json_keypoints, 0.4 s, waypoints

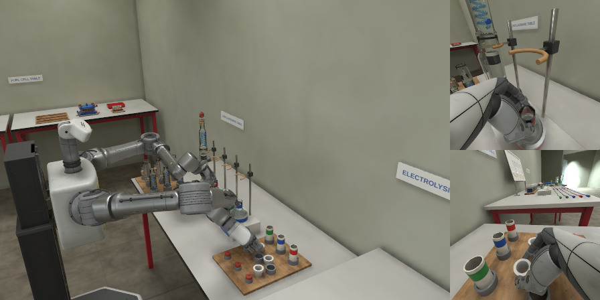R 687 -393 43, 64 -2 -76, -4 -100 0, 21, tips 14 23 134, 16 72 135, 7 47 74, -11 43 66. L 700 64 141, 46 -20 -87, -41 -91 0, 28, tips 15 -27 134, 25 -72 135, 6 -71 135, -11 -47 60. Base. Camera 13 -1412 924, 43 83 -35, 89 -46 -2
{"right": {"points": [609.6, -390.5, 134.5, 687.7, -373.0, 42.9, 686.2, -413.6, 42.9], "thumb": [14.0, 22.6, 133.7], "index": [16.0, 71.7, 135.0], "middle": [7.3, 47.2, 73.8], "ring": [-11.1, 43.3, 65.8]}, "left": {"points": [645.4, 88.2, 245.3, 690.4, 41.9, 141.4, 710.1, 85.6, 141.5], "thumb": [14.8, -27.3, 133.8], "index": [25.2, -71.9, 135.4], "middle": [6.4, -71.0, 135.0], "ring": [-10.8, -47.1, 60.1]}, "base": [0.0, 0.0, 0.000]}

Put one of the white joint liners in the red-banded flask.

{"right": {"points": [609.4, -389.9, 136.7, 687.2, -379.9, 45.0, 686.3, -405.6, 45.0], "thumb": [15.0, 41.6, 129.7], "index": [19.2, 53.9, 129.9], "middle": [7.3, 47.2, 69.0], "ring": [-11.1, 45.2, 60.8]}, "left": {"points": [645.6, 88.2, 244.7, 693.4, 48.4, 140.7, 707.2, 79.0, 140.8], "thumb": [13.8, -33.3, 132.8], "index": [25.2, -68.9, 134.4], "middle": [6.3, -68.0, 134.0]}, "base": [0.0, -0.1, 0.000]}
